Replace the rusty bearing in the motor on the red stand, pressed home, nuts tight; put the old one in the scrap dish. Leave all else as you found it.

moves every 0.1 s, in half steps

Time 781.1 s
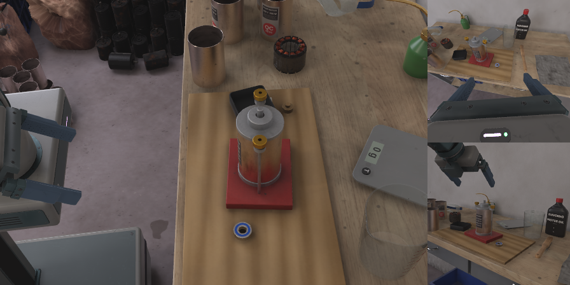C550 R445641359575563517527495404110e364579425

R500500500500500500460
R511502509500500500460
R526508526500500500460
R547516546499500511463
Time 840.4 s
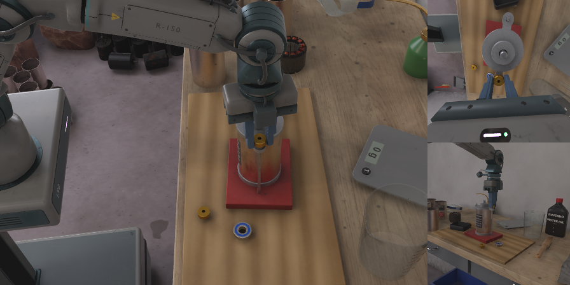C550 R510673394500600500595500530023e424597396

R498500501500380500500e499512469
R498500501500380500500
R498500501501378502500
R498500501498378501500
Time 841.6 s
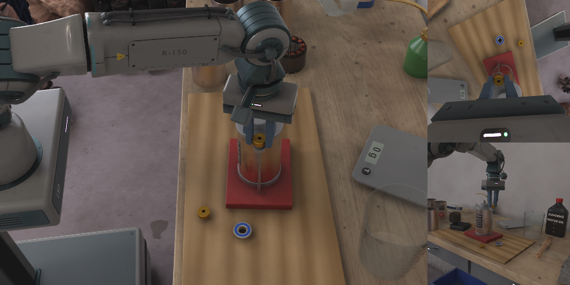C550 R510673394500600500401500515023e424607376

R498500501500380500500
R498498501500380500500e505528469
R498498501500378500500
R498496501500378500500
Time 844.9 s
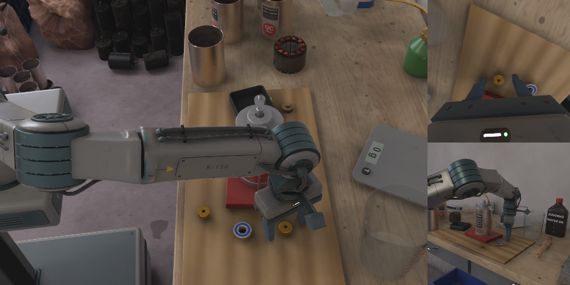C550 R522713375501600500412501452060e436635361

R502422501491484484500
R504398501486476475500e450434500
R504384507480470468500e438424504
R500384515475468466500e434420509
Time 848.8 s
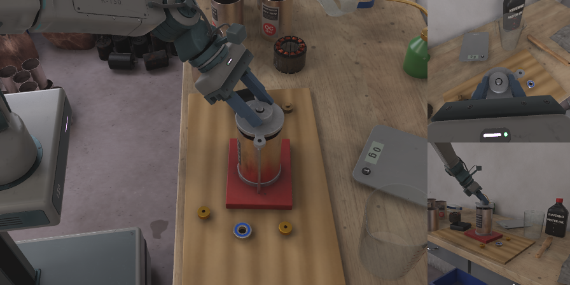C550 R513669408563572471458500409044e406592384

R497480503
hold
hold
R498478501
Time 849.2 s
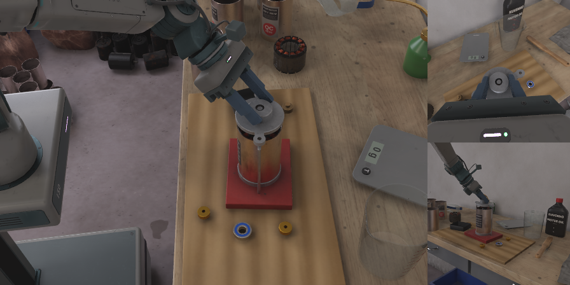C550 R513668408563572471458500409044e405592385

R498464501
R496454501
R493460504
R487470519e483492511
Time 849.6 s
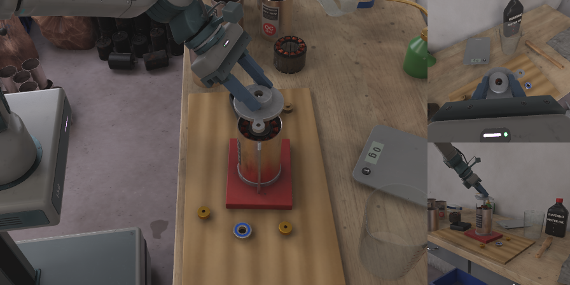C550 R512659409564571471458500409044e401589387

R472472538e477486521
R448484565e468476541
R435500584e464472555
R431520589e471476559
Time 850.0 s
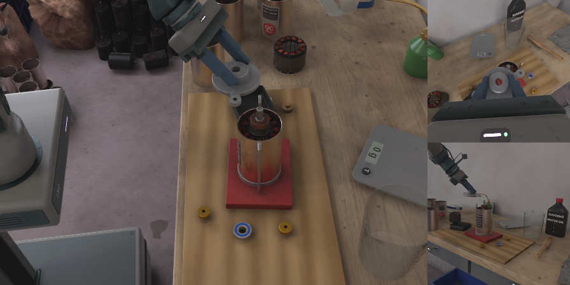C550 R501657423564571470458500409044e395585395

R433538585e482482558
R444562571e501490552
R454582557500502500500e529502535
R470600540e565516508
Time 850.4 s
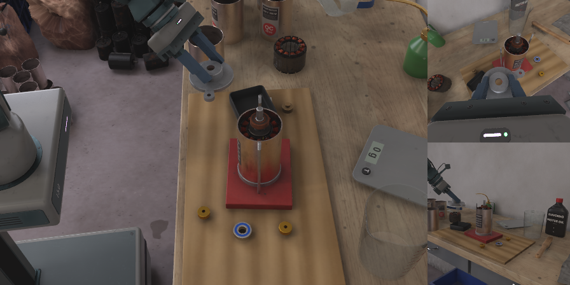C550 R489672438564571470457500410044e395583405

R482610524e594532487
R491616513e609546480
R496614507e612556483
R497604503e603558488
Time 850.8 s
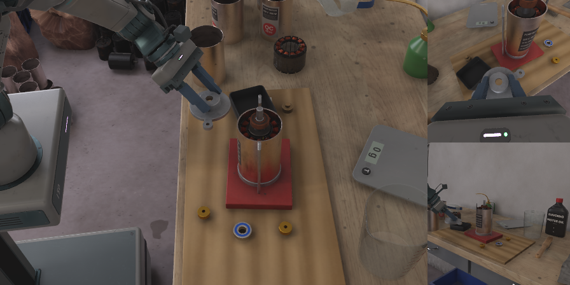C550 R488696440564571470457500410044e417592402

R498592501e589558492
R498566501
R498542501
R498526499
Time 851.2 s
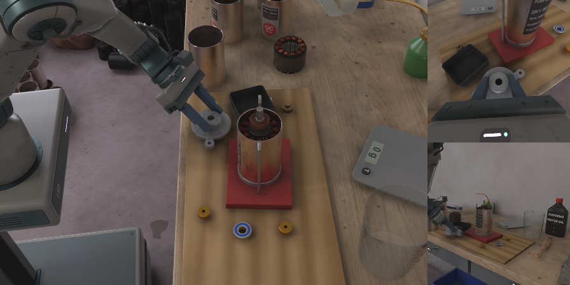C550 R488709440564571470457500410044e432602401

R499520498
R500512500
hold
hold
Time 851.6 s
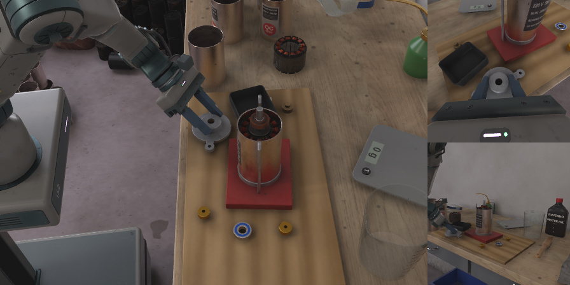C550 R488711440564571470457500410044e434603402

R500502500501500502514
R500500500
R500496500
R500492500
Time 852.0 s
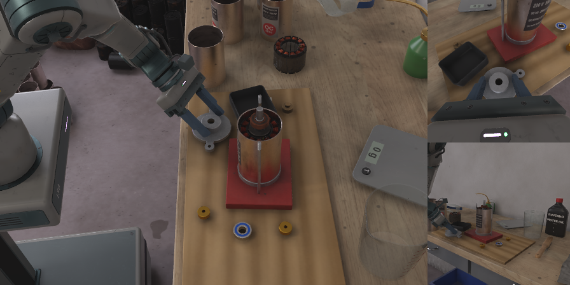C550 R488711440563571470457500410058e433603401

R500476500501500502500
R500454500504500505500e454466493
R500426494507500517500e422448484
R503408489512500528500e401444475
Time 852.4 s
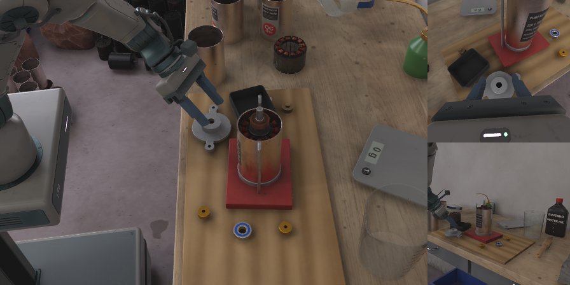C550 R488699439557577472457499410058e424596400

R511398482517500535500e409460462
R521400473520500538500e443490442
R533410457520500538500e484520424
R543424441519498536500
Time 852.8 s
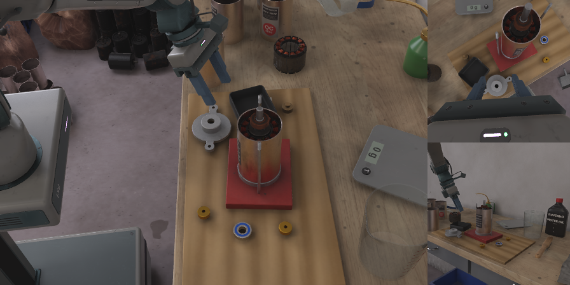C550 R493678432534593484457500410058e411593388

R552440428517498537500
R558452422515500537500
R560460422518500539500
R555464425518500539500
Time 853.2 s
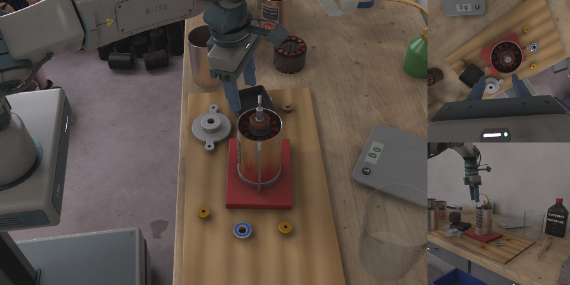C550 R505667416508600497458501409058e421605377

R542476437510500526500
R531486457
R515492479499500502500
hold
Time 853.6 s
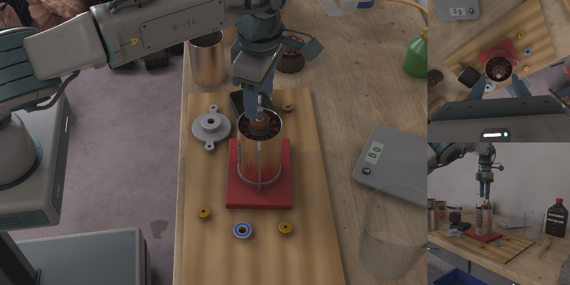C550 R511664409500600501458500409058e429611376

hold
R500502500
R500504500500500500488
R500518500
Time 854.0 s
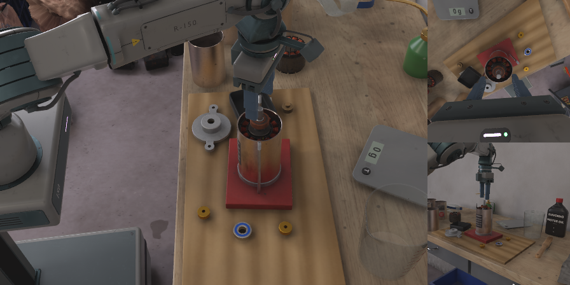C550 R511665409500600500458500409047e429611376

R500534500e504512486
R500540500e504514486
R500540500e503512489
R500534500e504510493
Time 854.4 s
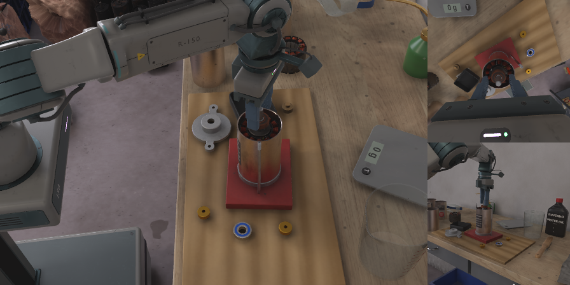C550 R511673409500600500458500409046e430614373

R500526500e502508493
R500514500
hold
hold
hold
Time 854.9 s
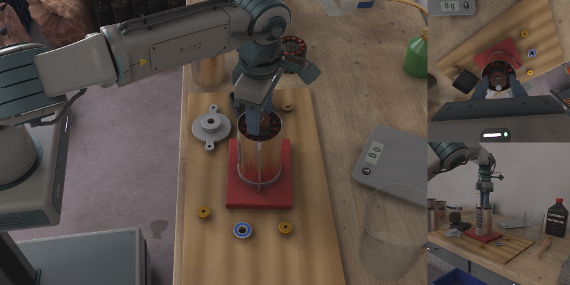C550 R511675409500600500458500409046e430615373

R500500500500500500460
R500500500500500500460
R500500500500500500466
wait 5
R500492500
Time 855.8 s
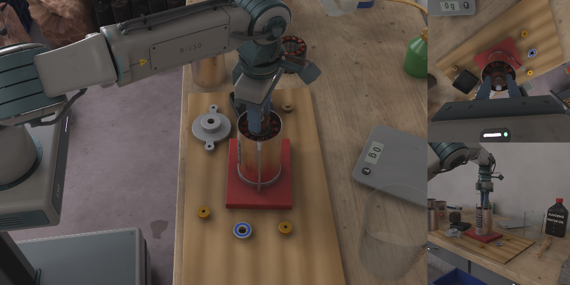C550 R511675409500600500458500409033e430615373

R500486500
R500478500
R500470500
R500468500
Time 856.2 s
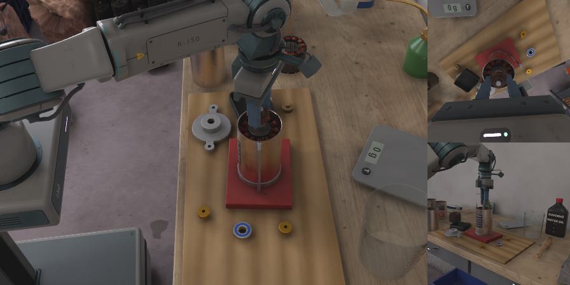C550 R511671409500600500458500409033e430614374

R500470500
R500466500
R500468500
R500480500
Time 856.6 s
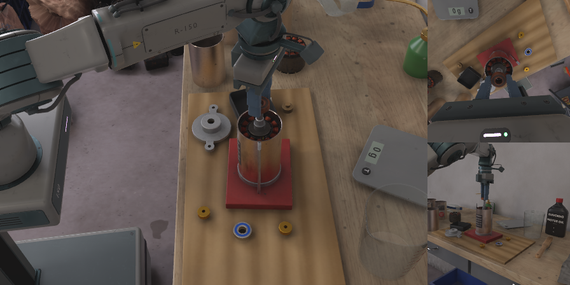C550 R511665409500600500458500409033e429612375

hold
hold
hold
R499496519
R498496542500498500500
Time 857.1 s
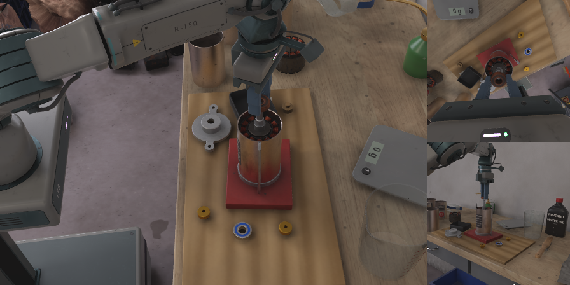C550 R511664410500600500458500409033e430612376

R497506574498492499500e517500522
R497520595500486500500
R497532603500484500500
R495540604500484500500
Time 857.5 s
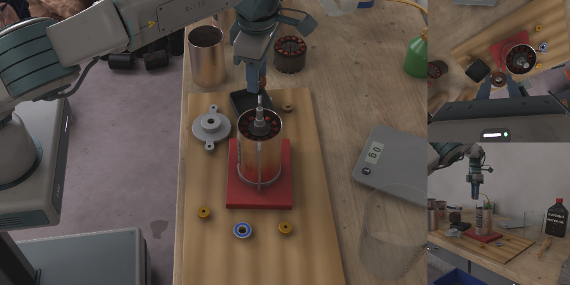C550 R510668428500600500466500406033e435612383

R494550600500484500500
R498562590502484499500
R498578576502484499500e540534522
R497592559500484500500e538540514
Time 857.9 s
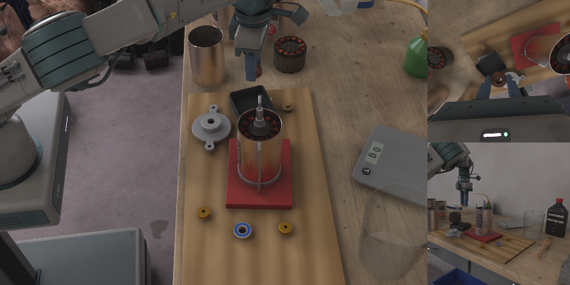C550 R509681448500600500477500403033e443617390

R497598540500484500500e534542509
R499596525500486500500e528540502
R500578513502488499500e522534498
R499552504502492499500e513522496
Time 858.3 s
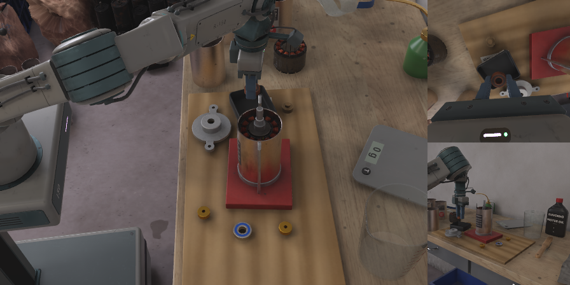C550 R509701454500600500488500401033e449625391

R500526500e506510498
Re502504499
hold
hold
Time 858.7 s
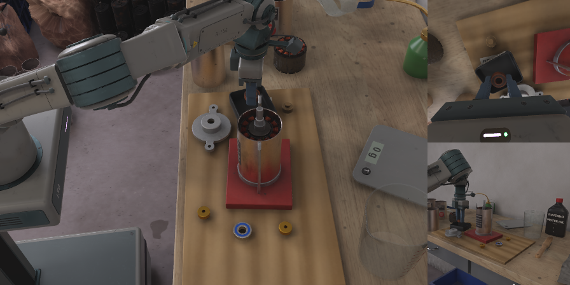C550 R509704454500600500489500401033e450627391

hold
hold
R499516498
R499532496
R499538496
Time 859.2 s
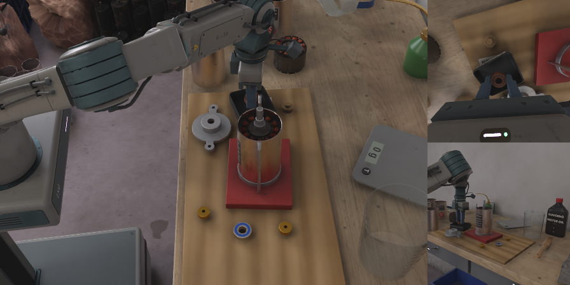C550 R509708454500600500489500401033e451628390

R499534498
R498532501
R500528500
R500518500
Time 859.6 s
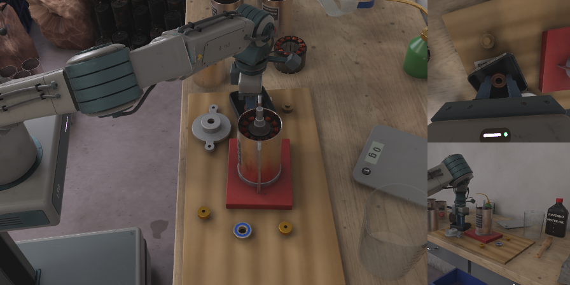C550 R509715454500600500489500401033e452631390

hold
hold
R500502500500500500513
R500500500
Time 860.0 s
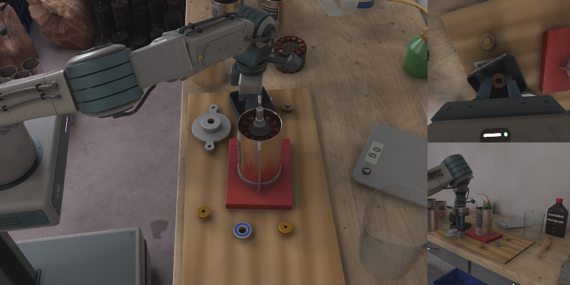C550 R509715454500600500489500401046e452631390

hold
R500492500
R500474500
R499452498e489482497
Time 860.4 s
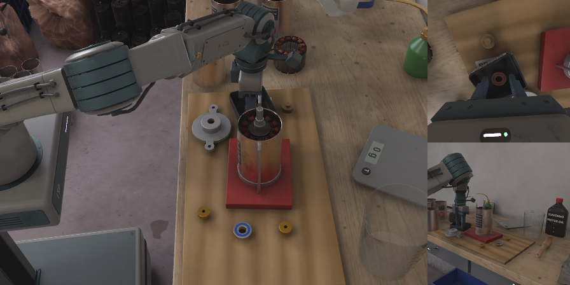C550 R509711454500600500489500401046e452630390

R498430488500508500500e479470492
R496414472500516500500e469458488
R494404452500528500500e458450479
R493402433500538500500e448448474
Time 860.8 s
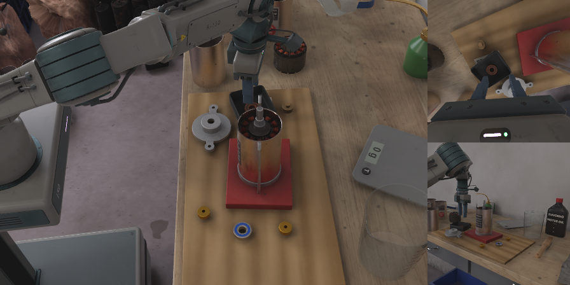C550 R508693446500600500474500403046e445621387

R493404421500540500500e443450471
R491410415498538501500e444454473
R490414411498538501500
R491420407500540500500
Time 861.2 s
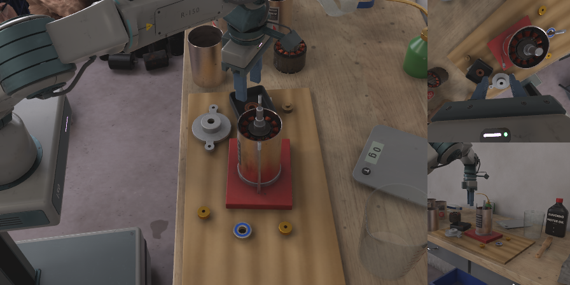C550 R506673428501600500447500415046e433611382

R491428400500542500500
R490440395501544502500
R487460387501542502500e455486469
R487480381500538500500e460494464
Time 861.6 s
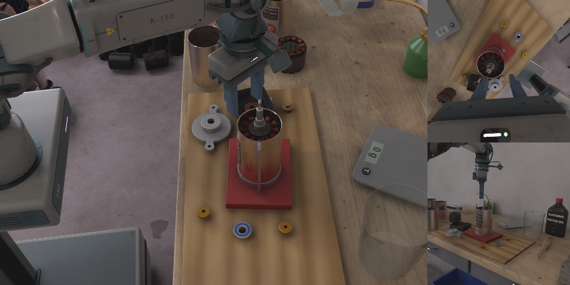C550 R504662404500600500423500436046e422605376

R489510380500536500500e466502462
R490538388498536501500e472508462
R491570407498534501500
R492592425500534500500
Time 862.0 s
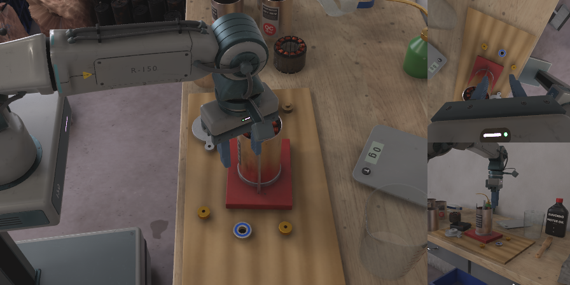C550 R502673382500600500409500458046e416607368

R495608447500538500500
R496616466500544500500
R498618480498542501500e517530480
R499614490498536501500e522534481
